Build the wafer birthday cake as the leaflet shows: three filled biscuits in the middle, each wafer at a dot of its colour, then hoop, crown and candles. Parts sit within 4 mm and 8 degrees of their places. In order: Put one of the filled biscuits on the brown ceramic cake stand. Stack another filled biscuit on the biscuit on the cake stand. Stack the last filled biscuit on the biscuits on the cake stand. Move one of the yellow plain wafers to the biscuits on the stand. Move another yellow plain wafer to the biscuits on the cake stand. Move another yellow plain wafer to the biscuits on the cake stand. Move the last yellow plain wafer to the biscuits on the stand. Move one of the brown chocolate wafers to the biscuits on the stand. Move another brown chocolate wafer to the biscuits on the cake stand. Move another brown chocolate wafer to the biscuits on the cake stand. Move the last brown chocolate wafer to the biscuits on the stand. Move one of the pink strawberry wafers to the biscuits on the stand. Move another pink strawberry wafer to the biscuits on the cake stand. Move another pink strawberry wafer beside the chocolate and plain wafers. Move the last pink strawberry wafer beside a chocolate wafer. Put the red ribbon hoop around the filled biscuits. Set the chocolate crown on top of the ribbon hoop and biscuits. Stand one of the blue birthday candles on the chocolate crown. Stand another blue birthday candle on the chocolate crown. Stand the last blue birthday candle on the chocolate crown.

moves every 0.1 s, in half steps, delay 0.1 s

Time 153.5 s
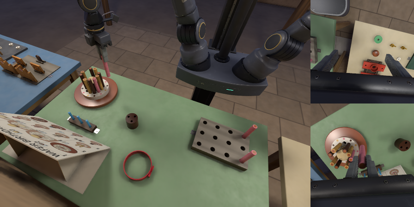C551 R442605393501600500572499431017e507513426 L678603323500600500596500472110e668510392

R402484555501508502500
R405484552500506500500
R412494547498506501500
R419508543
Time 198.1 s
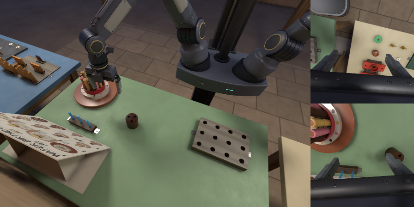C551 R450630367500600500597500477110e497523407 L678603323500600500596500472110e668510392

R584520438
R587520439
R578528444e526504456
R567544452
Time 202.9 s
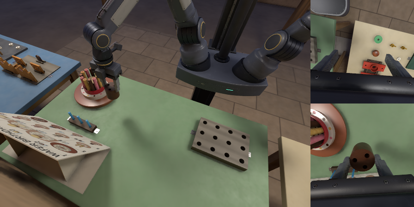C551 R452622368500600500591500459056e502519409 L678603323500600500596500472110e668510392

R428464570500514500500
R428464570500514500500
R428464570500514500500
R431466567500514500500
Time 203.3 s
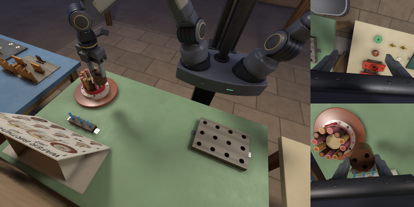C551 R436615383500600500586500449056e498520413 L678603323500600500596500472110e668510392

R431472567501512502500
R446496555501508502500
R459520542500506500500
R476536525
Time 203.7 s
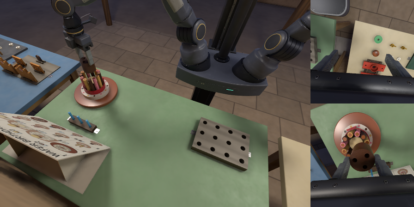C551 R422610396500600500582500442056e493524414 L678603323500600500596500472110e668510392

R490538510
R500522503500500503500
R504506502
hold
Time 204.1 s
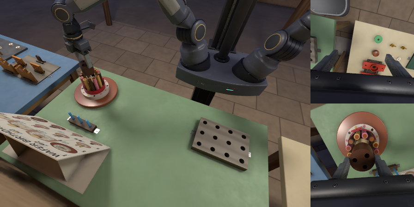C551 R418618399500600500581500441056e489527413 L678603323500600500596500472110e668510392

hold
R501504502
R501512502
R501518502
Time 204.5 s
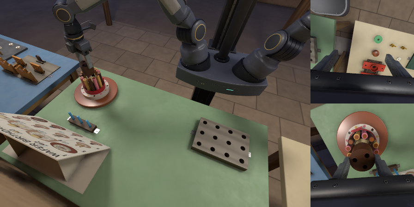C551 R419618399500600500581500441056e489527413 L678603323500600500596500472110e668510392

R501520502
R503530503
R503540503
R501538502
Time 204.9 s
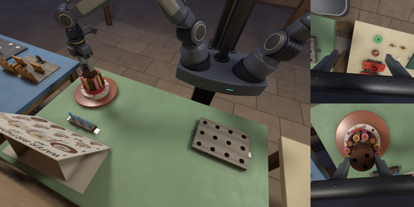C551 R419623399500600500581500441056e487529413 L678603323500600500596500472110e668510392

R501528502
R504516502
hold
R501498502
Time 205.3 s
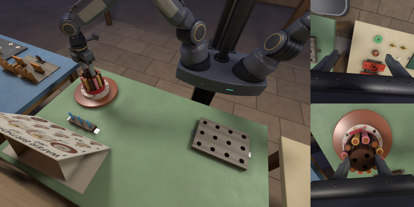C551 R419630399500600500581500441056e485531411 L678603323500600500596500472110e668510392

hold
R501498502500500500516
hold
hold
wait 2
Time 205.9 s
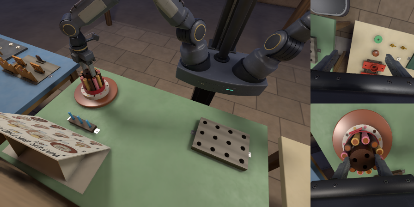C551 R419630399500600500581500441062e485531411 L678603323500600500596500472110e668510392

hold
R501494502
R503478500
R509460498
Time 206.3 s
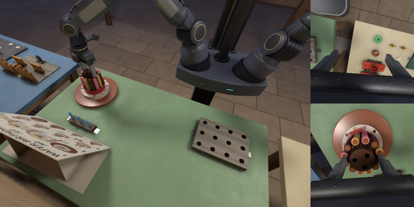C551 R419630399500600500581500441072e485531411 L678603323500600500596500472110e668510392

R531450493
R557448484
R578448475
R592450471
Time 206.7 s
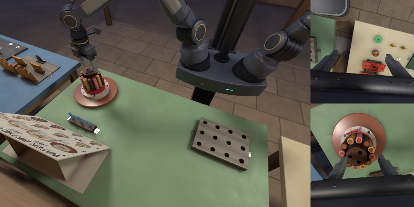C551 R425621397500600500581500441072e492524414 L678603323500600500596500472110e668510392

R597454470
R595454468
R598452468
R597454470
